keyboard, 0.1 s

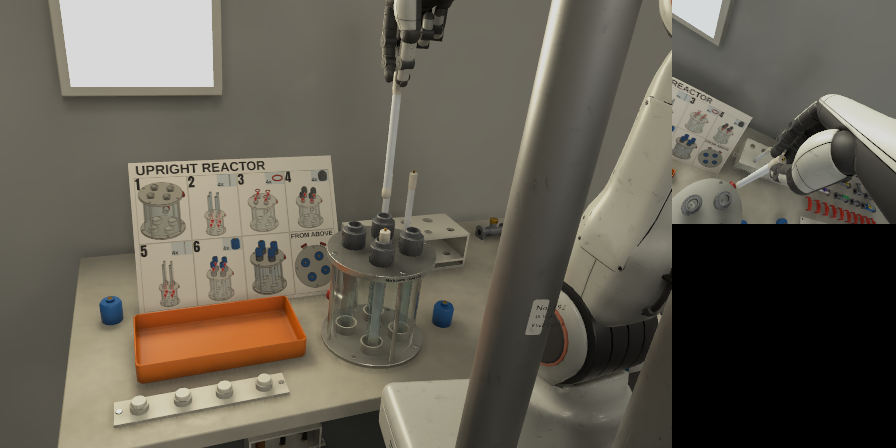R 121 155 965, 0 100 1, -17 -1 99, 7, tips 22 52 177, 34 81 178, 8 79 178, -15 61 79, -31 59 72. Base. Camera 642, 3 42 91, 100 -7 0

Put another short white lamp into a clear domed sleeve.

> a12 r7 s18 x7
